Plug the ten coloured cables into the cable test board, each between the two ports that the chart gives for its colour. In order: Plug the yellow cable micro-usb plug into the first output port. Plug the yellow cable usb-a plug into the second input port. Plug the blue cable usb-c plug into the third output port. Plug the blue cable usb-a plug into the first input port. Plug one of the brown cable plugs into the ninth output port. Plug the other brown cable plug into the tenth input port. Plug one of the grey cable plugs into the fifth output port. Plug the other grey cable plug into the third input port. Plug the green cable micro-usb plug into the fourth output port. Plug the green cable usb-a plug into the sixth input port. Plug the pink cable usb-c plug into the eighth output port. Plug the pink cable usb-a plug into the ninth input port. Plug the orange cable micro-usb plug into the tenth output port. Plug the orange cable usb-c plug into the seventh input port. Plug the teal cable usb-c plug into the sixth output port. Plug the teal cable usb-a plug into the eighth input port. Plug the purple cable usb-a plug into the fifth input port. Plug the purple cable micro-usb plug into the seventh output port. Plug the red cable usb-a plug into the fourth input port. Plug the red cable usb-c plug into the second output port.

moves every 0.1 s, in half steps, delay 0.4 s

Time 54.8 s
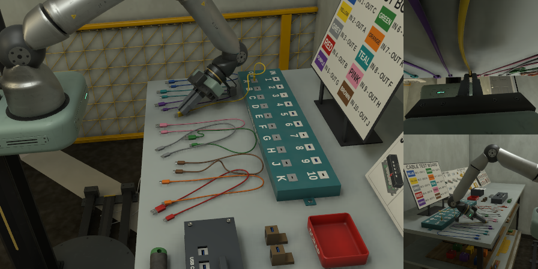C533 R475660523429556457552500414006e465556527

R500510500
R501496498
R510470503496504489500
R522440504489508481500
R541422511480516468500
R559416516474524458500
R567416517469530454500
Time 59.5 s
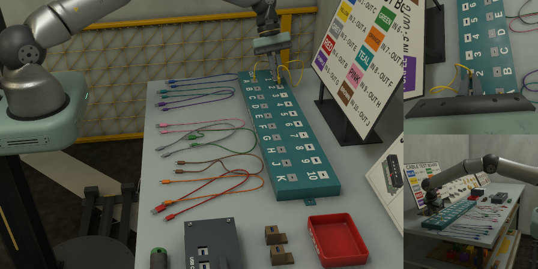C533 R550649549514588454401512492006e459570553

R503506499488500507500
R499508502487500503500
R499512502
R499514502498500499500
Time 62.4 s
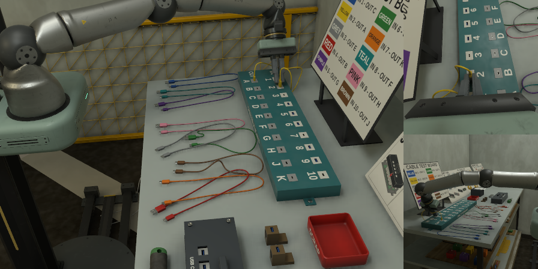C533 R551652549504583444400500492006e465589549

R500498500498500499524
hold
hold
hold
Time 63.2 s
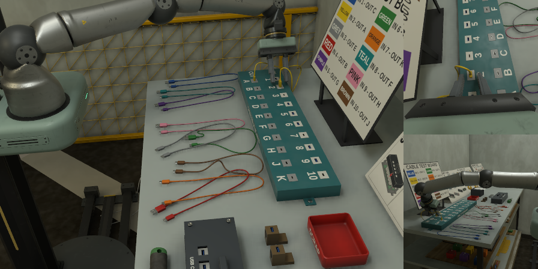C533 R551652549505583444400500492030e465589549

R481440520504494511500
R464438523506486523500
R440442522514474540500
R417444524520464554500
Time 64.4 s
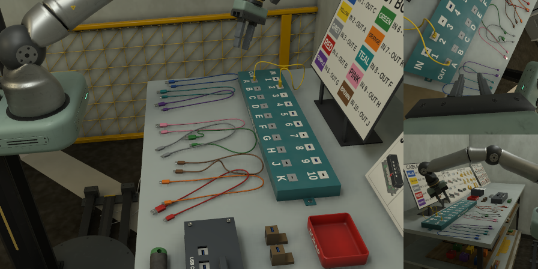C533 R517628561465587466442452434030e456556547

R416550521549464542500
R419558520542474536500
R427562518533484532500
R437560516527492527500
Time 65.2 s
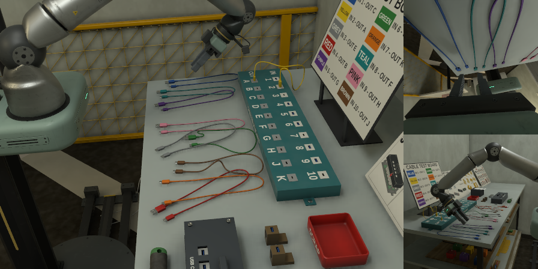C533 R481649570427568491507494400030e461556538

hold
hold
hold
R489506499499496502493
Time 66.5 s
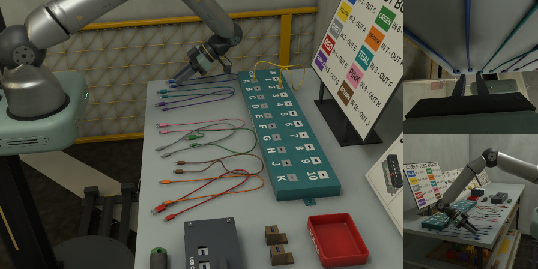C533 R467660570420558482522500402023e462563542

hold
R502502501500500500477
hold
hold
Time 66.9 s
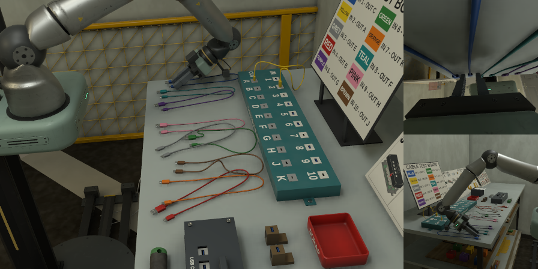C533 R467661570420558482522500402023e462563542

hold
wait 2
R500492500
R501478498
R508456493501500494500
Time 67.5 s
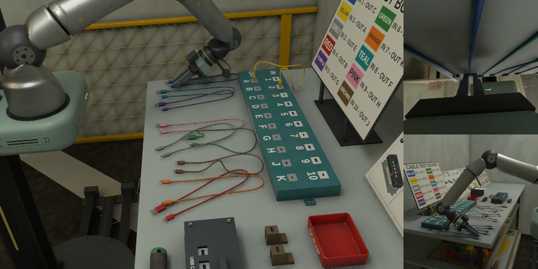C533 R467661570420557482522500402010e463564542

R520438486502500487500
R537424474501500476500
R551420465501500467500
R561422458501500461500
R568432451501498456500
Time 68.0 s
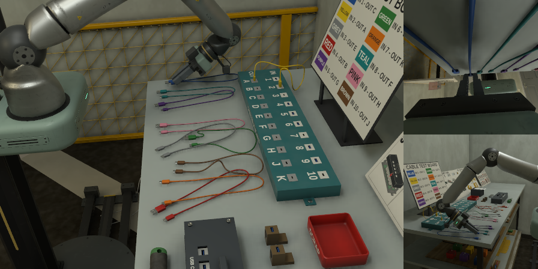C533 R469652569423561483522499402010e460555540

R580454446502498445500
R593478438505500436500
R601494434506500429500
R608500430504500424500
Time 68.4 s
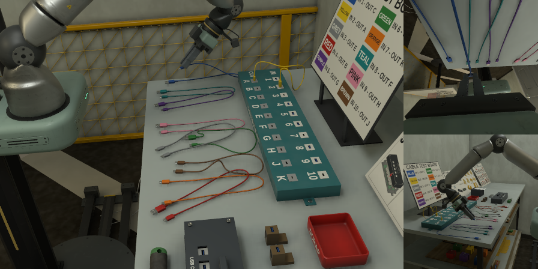C533 R482636560444581483521494402010e450537533

R609502433504500424500
R606504434507500427500
R598514437506500438500
R585526444503500453500
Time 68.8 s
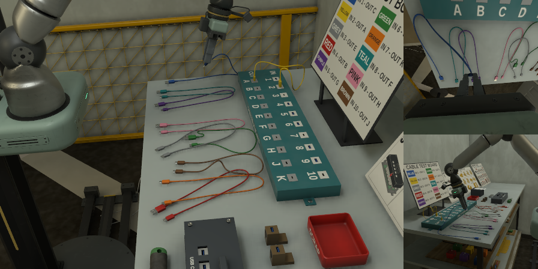C533 R501633547485598486517489402010e439524526

R570540457502500468500
R554548471502500479500
R531552491502500487500
R513550511501500494500
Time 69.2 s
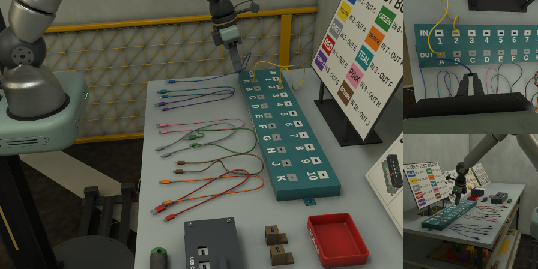C533 R525635531536593491510486402010e437522524

R503538521
R500526522
R498518517
R497514510
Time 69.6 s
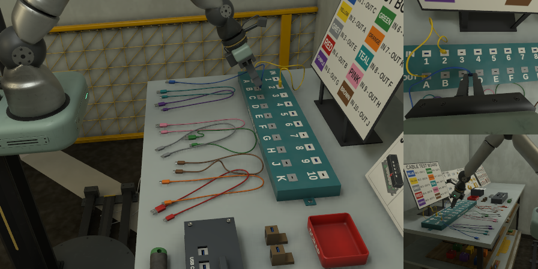C533 R533646529546588492509486401010e444528528

R500510504
R499506502
hold
hold
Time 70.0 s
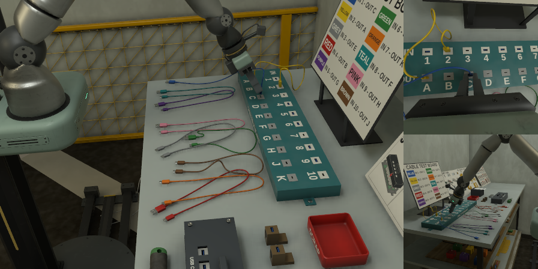C533 R533650532546588492509486401010e445531532

hold
hold
hold
R502504501
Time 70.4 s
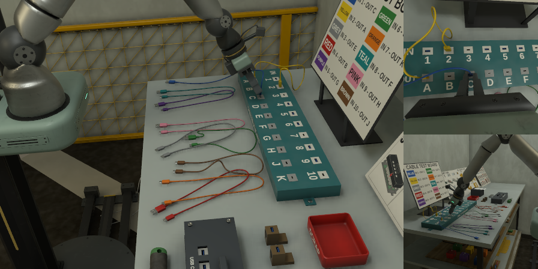C533 R533650533547588492508486401010e445532533

R504502500
R507502499
R507502499
R505502498
R506502501
R504502502500500496500
R500502504503500490500
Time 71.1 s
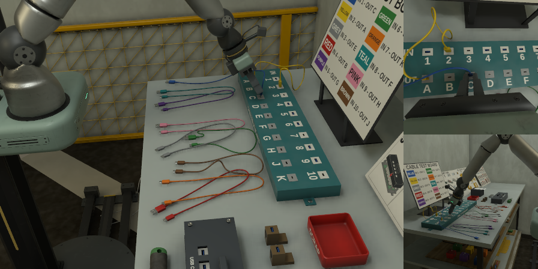C533 R534650533546588492509486401010e446532532

R499504506504498487500
R498504508507498486500
R497504505513498482500
R498506504517498479500
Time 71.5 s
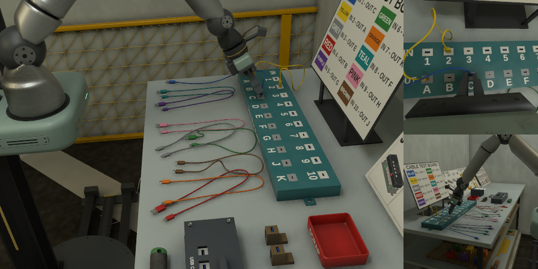C533 R534651533549587492508486401010e445532534

R497508501517500488500
R501508498514500498500
R501512498
R503516499503500504500
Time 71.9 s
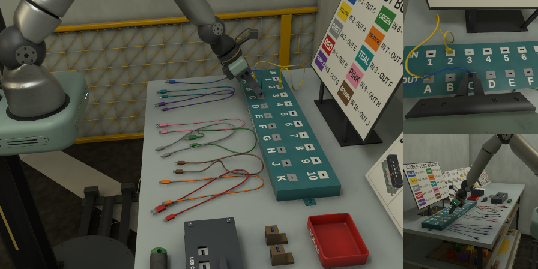C533 R533651533561579501508495400010e444532536

R503520499500500504500
R503520499499500506500
hold
hold
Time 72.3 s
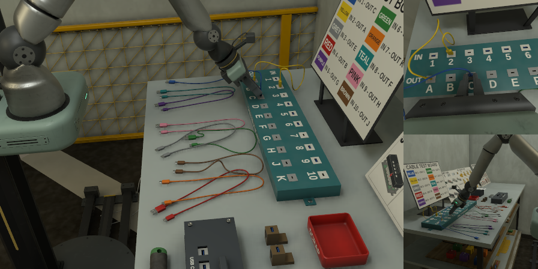C533 R533652533561579505508500400010e446531531

hold
hold
hold
R503512499499500502500
R501506498500500500500
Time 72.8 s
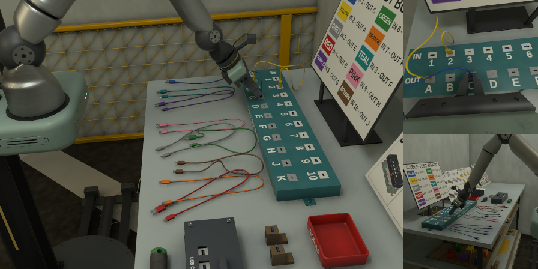C533 R533652533560580505508500400010e446532530

R501502498501500498500
R501498498
R501496498
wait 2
R500496500499500497500
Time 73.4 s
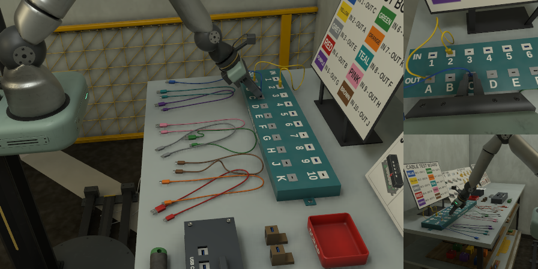C533 R533652532561579505508501400010e446531531

hold
hold
R501498498500500500520
R501500498
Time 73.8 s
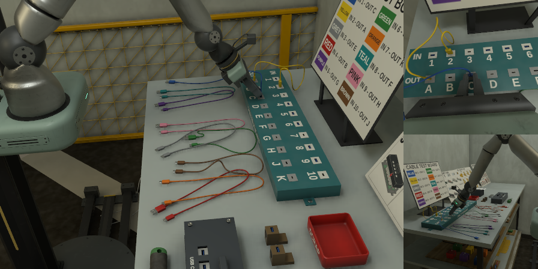C533 R533652532560580505508500400010e446531531

hold
R499502502
R497492501
R493482501
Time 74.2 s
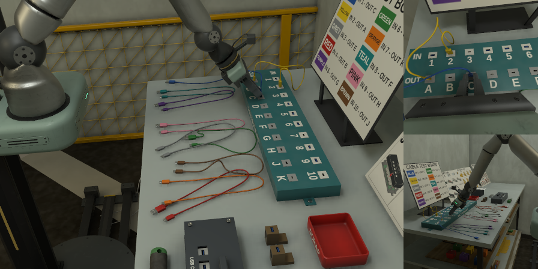C533 R534652532561579505508500400030e446531531

R487468500
R482454500
R472444506501502507500
R463442517502502519500
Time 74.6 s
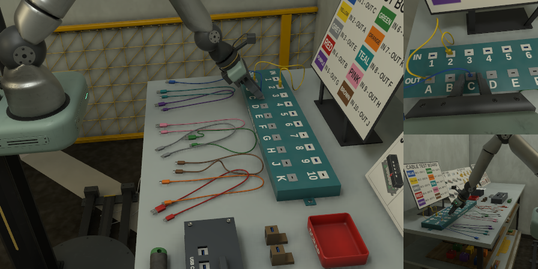C533 R533651532561579505508500400030e445530530

R451444532503502535500
R438448545502504550500
R426456560504504560500
R419470569505504567500
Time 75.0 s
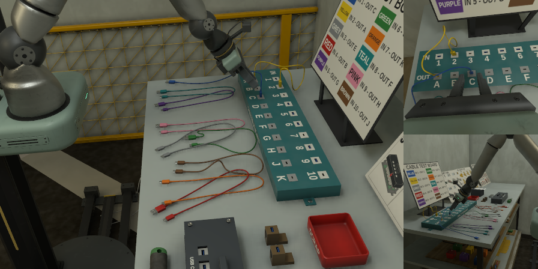C533 R527639534556583505507501400030e436521524

R414496571504506573500
R412520575503508575500
R411540577501508574500
R410552574500506573500
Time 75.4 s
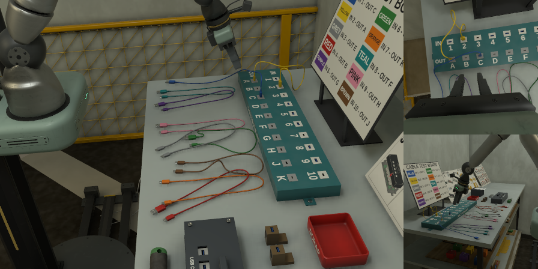C533 R511629546517598506502505400030e435518514

R417560569499504571500e584598528
R427564562500504564500
R440564551500504554500
R450558542501502543500
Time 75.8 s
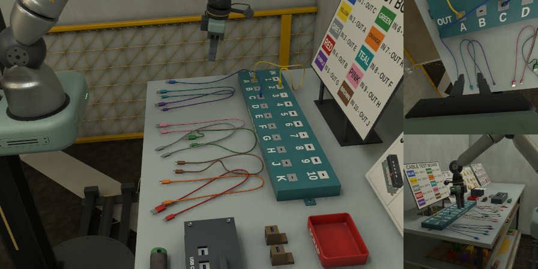C533 R495635560470595507495505400030e449531519

R466544528501500530500
R479530516500500518500
R489514508
hold
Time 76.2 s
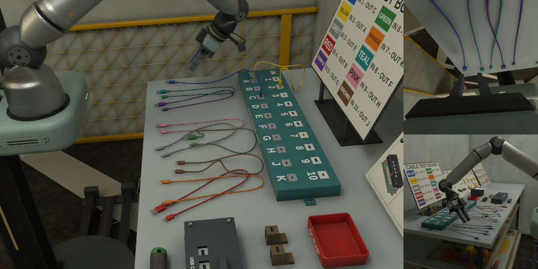C533 R478650573429570507491501400030e464553525

hold
R500500500500500500500
hold
hold
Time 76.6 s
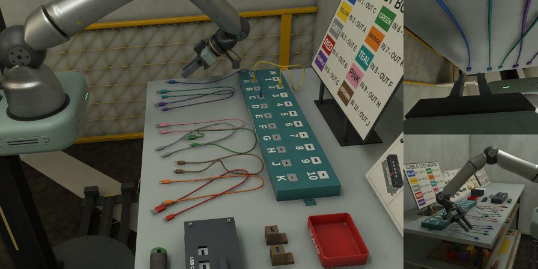C533 R476654576424564507491500400030e466558527

R487504503501504503500
R475510506502508505500
R461516507502510510500
R453520510501512512500
R463522507500510509500
R480522504500506504500
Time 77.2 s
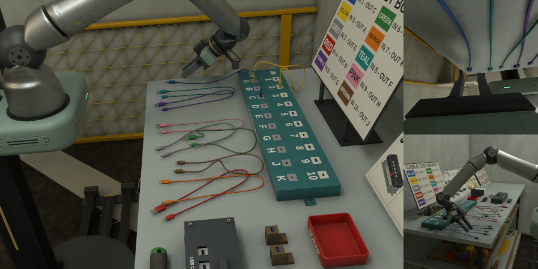C533 R473655576423563510488500401030e466558526

R493518501
R497512501
R500506500
hold
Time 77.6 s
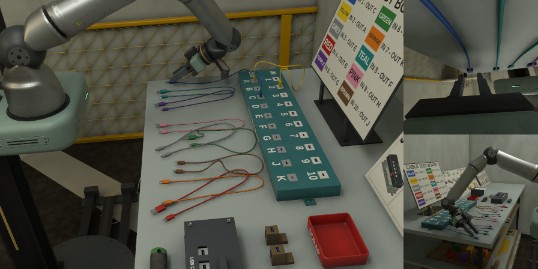C533 R465659578420558515481500402030e467560525

hold
R502502501500500500470
hold
hold
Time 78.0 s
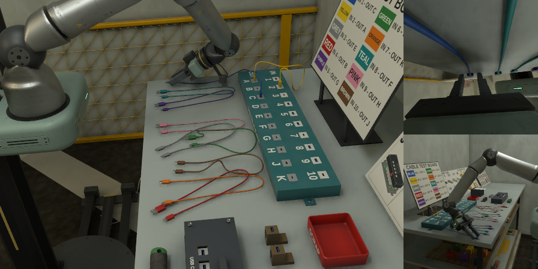C533 R465661578420557516481500402030e468561526

hold
hold
hold
R499490497500500500505
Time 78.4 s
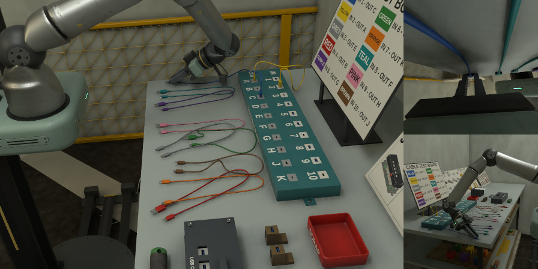C533 R465661578419557516481500402014e468561526

R501478498501498498500
R505462498507494495500
R512452495519486489500
R520448490532472480500
R527450486542462474500
R531454486548454470500
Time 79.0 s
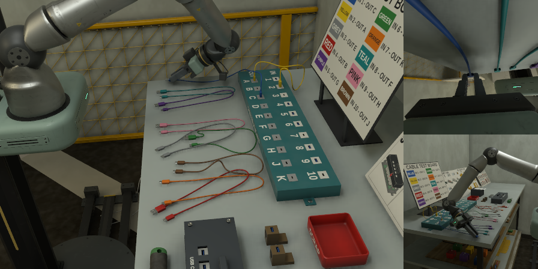C533 R465656578420558516483503402014e466558525

R534458485549450468500
R534464485544448468500
R532470485543446467500
R531484486542442469500
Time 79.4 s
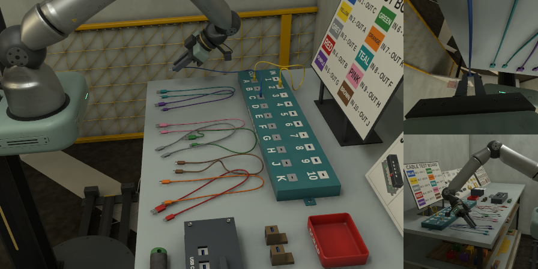C533 R472644575430570514518537409014e463548518

R530496488539440470500
R532502489537440469500
R531502486536438468500
R531502486531436468500e499494470
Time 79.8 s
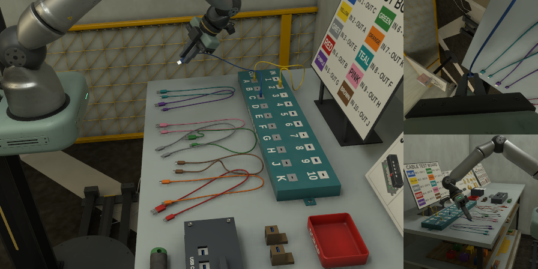C533 R478639572441580512557552436014e460542512

R530502488528434471500e501498471
R529502487525434472500e498496477
R529504485523432471500e495496478
R531502486520430472500e496496480
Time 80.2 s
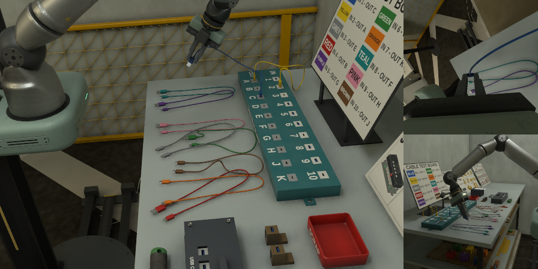C533 R485639569456589509588545485014e459541506

R531502486518430473500
R530502488513430473500
R530502488511428474500
R530500488508428475500
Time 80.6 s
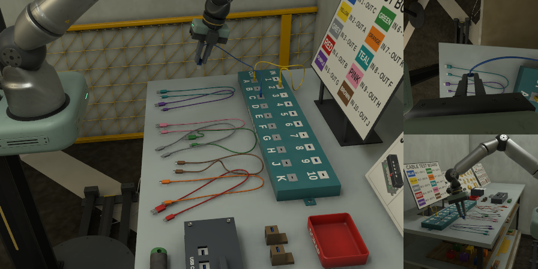C533 R493640566473596506587521545014e459540501

R532500485505428476500
R537502483501428476500
R545506482498428477500
R549514482497436479500
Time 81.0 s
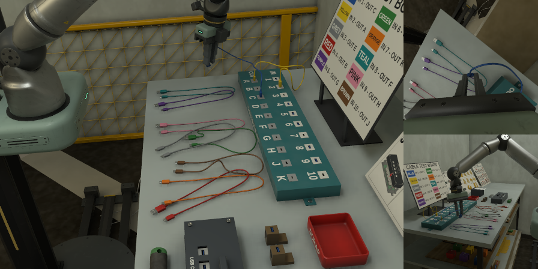C533 R499640563488599504558504581014e458539497

R552522481497448483500
R546534487496466489500
R538544494498484495500
R530538502
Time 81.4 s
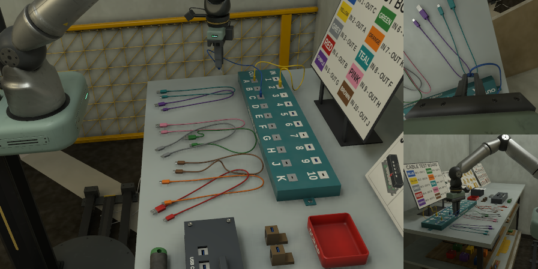C533 R509642559505600501504499600014e459541494

R526526502
R520512501e512520499
R514498503
R514492503
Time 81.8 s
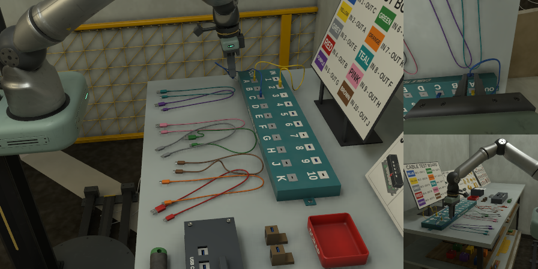C533 R517650558508600501492500600014e464547495

R519492503501500498505
R519494503
R517494502
R513496502
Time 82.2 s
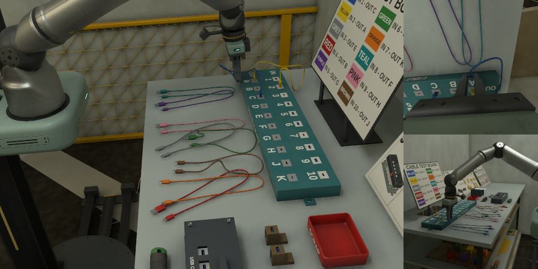C533 R520651558508600500492500600015e466551495

R510498503
hold
hold
hold
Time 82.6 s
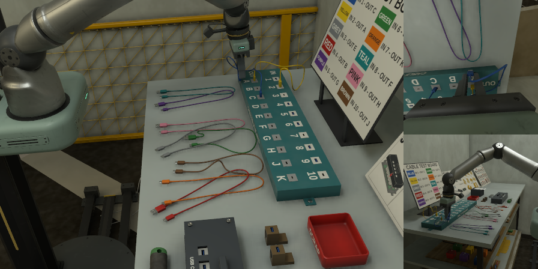C533 R523650558508600501492500600014e466552495

R500496500501500498490
R498490499
R496476498
R496460500
R502436501
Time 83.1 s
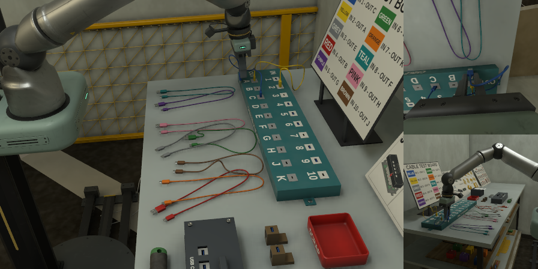C533 R524649559508600501492500600014e466552496

R513424502498500499500
R535434502495500497500
R559456507494500495500
R582482509493500492500
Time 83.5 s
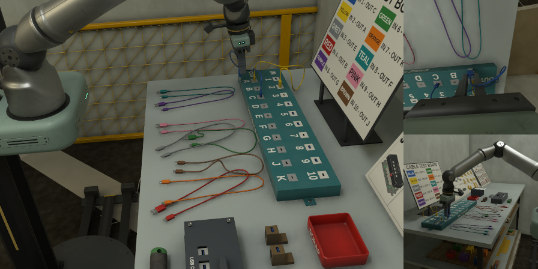C533 R523643559509600501492500600014e464547495

R596500509490500488500
R592514516491500487500
R574524525493500488500
R545540526e523558545
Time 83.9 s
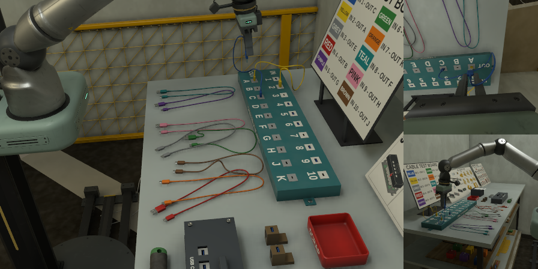C533 R535630560512599497492504600014e465549501

R522552524497500496500
R507554508
R502546492
R502534479
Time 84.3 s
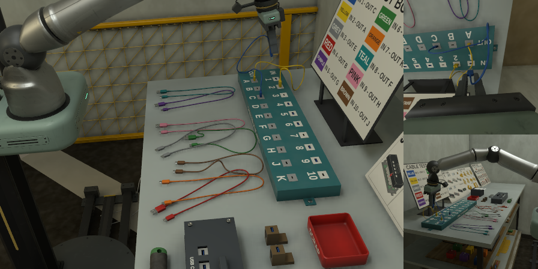C533 R551635564519598492493510599014e470562513

R503524477
R501516485
R500512491
R500510496
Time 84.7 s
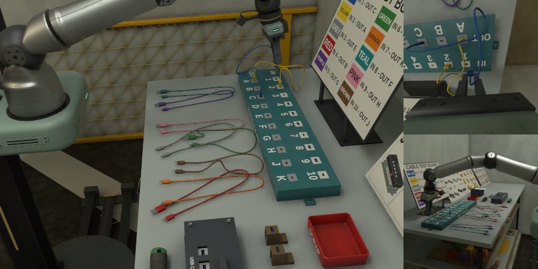C533 R552645563520598491493511599014e472566514

hold
R500504500
hold
hold
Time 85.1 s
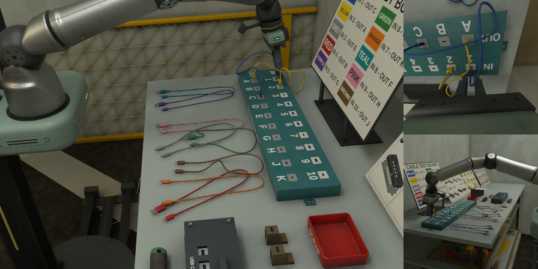C533 R552648561520598491493511599014e472567512

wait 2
R497502501500500496500
R495500502501500494500
R493500501500500496500
R494500499
R494502499
R496502500
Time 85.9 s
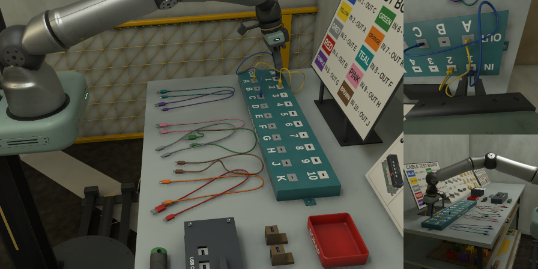C533 R552648561522597491493511599014e472565511

R498502504500500504500
R501502507500500509500
R505502509503500513500
R505502509505500513500
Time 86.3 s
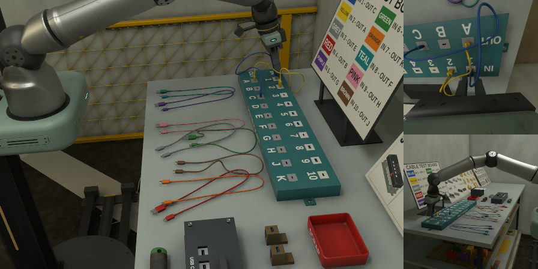C533 R551648561524597491493511599014e471563510

R504504506508500515500
R505506504511500514500
R502506501512500508500
R500506500513500502500
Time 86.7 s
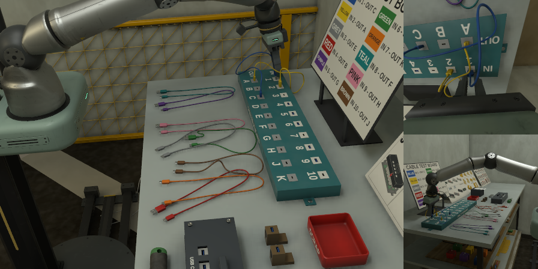C533 R551648562517598492493510599014e473569513

R501510498
R502514501
R502512501
hold
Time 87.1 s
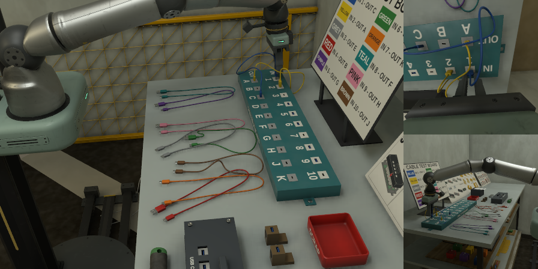C533 R552649561509600498492503600014e474572511

hold
hold
hold
R502514501
